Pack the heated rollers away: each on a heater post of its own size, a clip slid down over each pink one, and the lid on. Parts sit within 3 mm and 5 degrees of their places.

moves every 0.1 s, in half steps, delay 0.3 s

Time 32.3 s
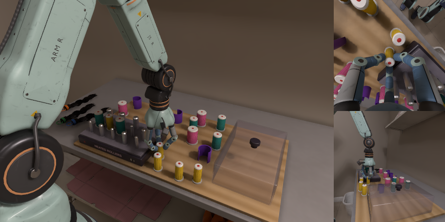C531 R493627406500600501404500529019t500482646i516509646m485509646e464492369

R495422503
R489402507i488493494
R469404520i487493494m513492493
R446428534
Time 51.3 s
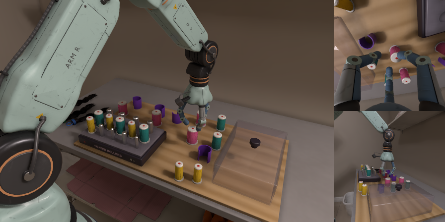C531 R527615421499600501476499597042t500471647i525514646m475514646e477501373

R523510499501502498500
hold
R502502501
hold
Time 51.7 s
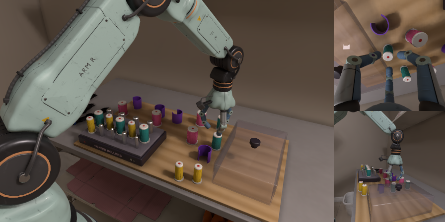C531 R543618420500600500488500599042t500471647i525514646m475514646e487508374

R500500500
R500500500
R499510502
R499522502t500501500
R499532502t500505499i495497499m505497499
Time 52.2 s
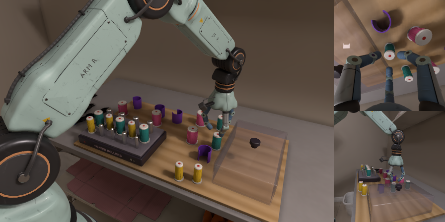C531 R544619420500600501488499599042t500471647i525514646m475514646e487509374

R500538500t500504500i497498500m503498500
R500528500t500504499i496497499m504498499
R500512500t500503501i498499501m502499501
R500506500t500504501i497498501m503498501
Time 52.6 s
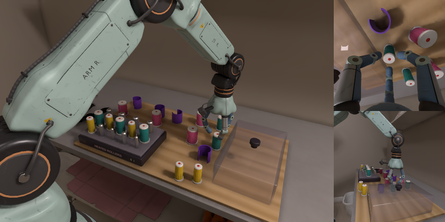C531 R544624420500600501488499599037t500473646i523513646m476513646e488511376

Ri497499501
Rt500503499i496498499m504498499
Rt500501500i498499500m502499500
Rt500501499
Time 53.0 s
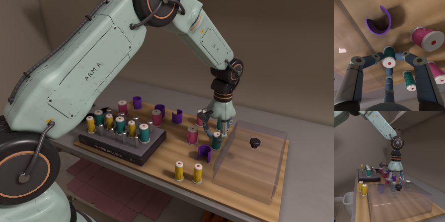C531 R544627420500600501488499599030t500478647i520511647m479512647e490513377

Rm502499500
R498498499i498499499
R496480501
R489458501500502500500m503499499
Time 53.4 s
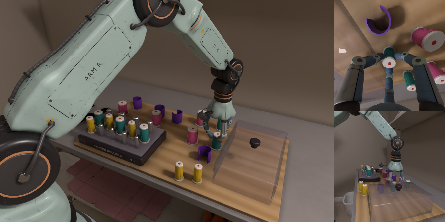C531 R544627420500600501488499599028t500478647i519511647m480511647e490513377

R468436501500508500500t500502500i498499499
R446428500500512500500i497499499
R422430503500514500500
R401440503499516502500t500502499m503498498
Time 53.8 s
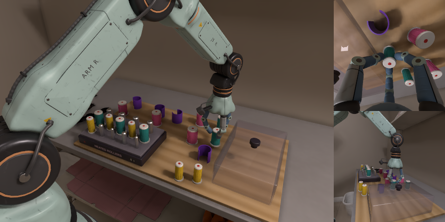C531 R542621421500600501489499599028t500478647i519511647m481511647e488510375

R391454502499518502500
R384462504499518502500i497498499m504498498
R382470504499520502500
R382478504499520502500i496498498
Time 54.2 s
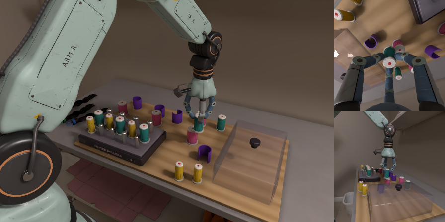C531 R523607421501600501501499600027t500479647i519511647m481511647e474497370

R379480505499520502500
R377480505499520502500m504498499
R380480503499520502500
R379482505499520504500
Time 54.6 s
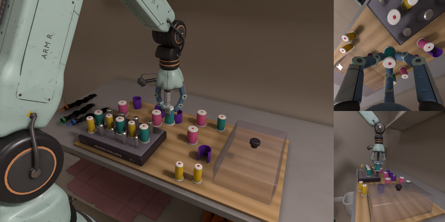C531 R497601422501600501516499599027t500479647i519511647m481511646e459488364

R379486505499520504500
R377490505499518502500i496498499m504497498
R382498504499516502500t500503499
R390508504499516502500i495498499
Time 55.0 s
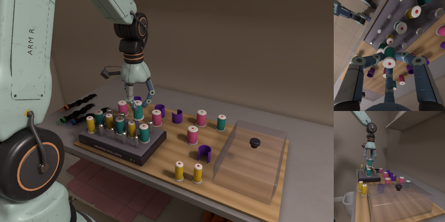C531 R471597422500600501531499595027t500479647i519511646m481511647e448482357

R417520504501512502500m505498499
R447530503501506502500
R472528502
R489520501m505498498
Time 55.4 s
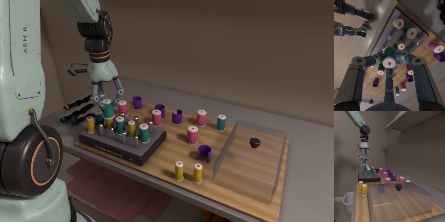C531 R446597423501600501542499591027t500479647i519510647m481510647e442481355

R498510501499500502500
hold
R500500500
Ri495499498
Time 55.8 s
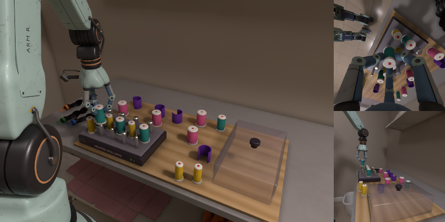C531 R441602423500600501544499590027t500479647i519511647m481511647e440482358

hold
R498506499
R499514498
R499518498i495498497m506497497
R500520500
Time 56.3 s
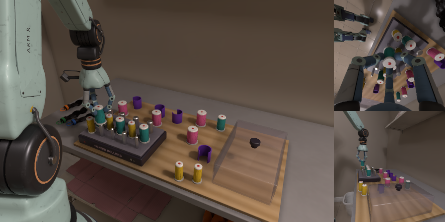C531 R441602423499600501544500590027t500479647i519511647m481511647e440482358

R500530500t500504498
R500540500t500504499
R500542500i494498498
R500538500t500501499i496499499m504498498
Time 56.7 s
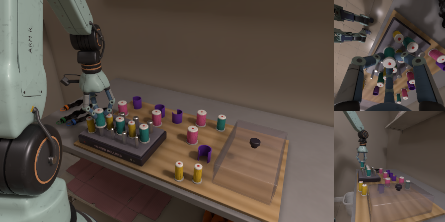C531 R440606423499600501544500590026t500479647i519511646m481511647e440483361

R500528500m504499498
R500516500t500497499i500501499m500501498
Rt500497499
R500498500t500496500i501502499m499501499
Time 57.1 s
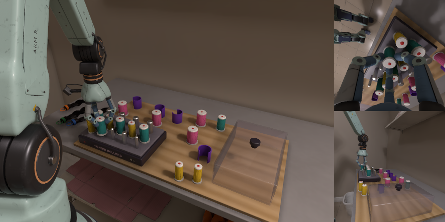C531 R440615423499600500544500590026t500479647i519511646m481511646e441486367

Ri502502500m499502500
Rt500498501i503502501m497502501
Ri503501501
Rm497501501
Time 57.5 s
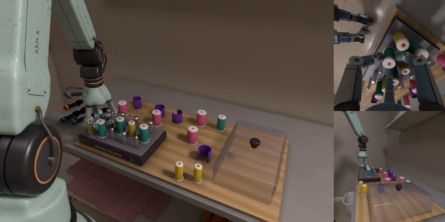C531 R440617423500600501544500590030t500475646i519512645m481511645e441486368

R500496500m498500501
R501480498
R506462495
R521460487499498502500
R543466475499496502500
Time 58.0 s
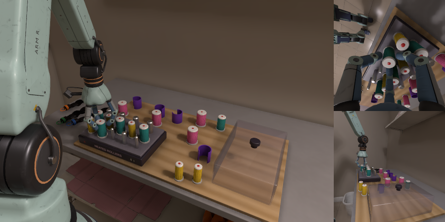C531 R440616423500600501544500590036t500473647i522513646m477513646e441486368

R569486460500494500500
R589506448500492500500t500501500i500499500m501500500
R600516440499490498500i500500501
R603516437499490498500
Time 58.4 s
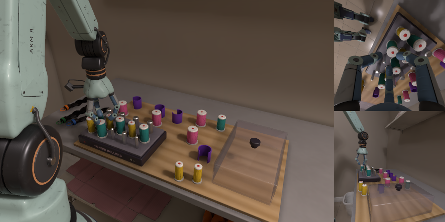C531 R445608420499600501543500591036t500473647i522513646m477513646e442483360

R605516438501490498500
R605516436499490498500
R605516436499490498500
R607516436499490498500i500500499
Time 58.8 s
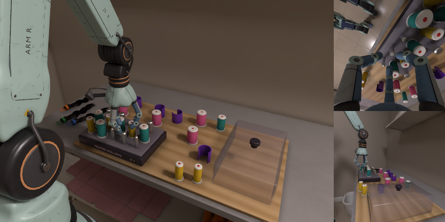C531 R466611408499600501536500593036t500474647i523513647m477513646e447481355

R602518439499492498500
R597518444499492498500
R577518454499494498500
R554516466499496498500
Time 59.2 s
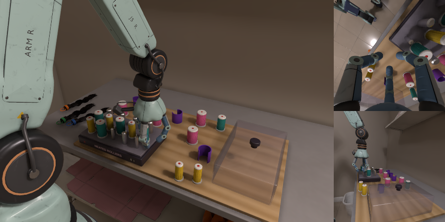C531 R489614394499600501529499596035t500474647i522513647m478513646e455482354

R534512479
R518510489
R507506496
hold
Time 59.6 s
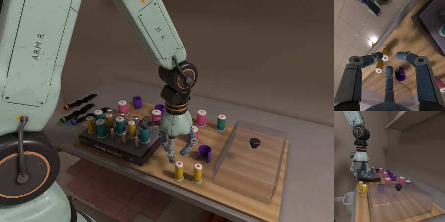C531 R506617384499600501525499597035t500474647i522513646m478513646e464485355

hold
R500512500
R502522501
R501532502t500504499i496497499m505497499
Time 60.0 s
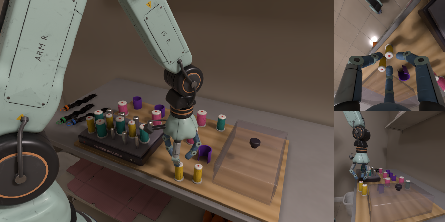C531 R509619382500600501525499597035t500474647i522513646m478513646e466486355

R499536502t500504500i497498500m503498500
R500528500t500504499i496498499m504497499
R500514500t500503501i498499501m502498501
R498506499t500504501i497498501m503498501
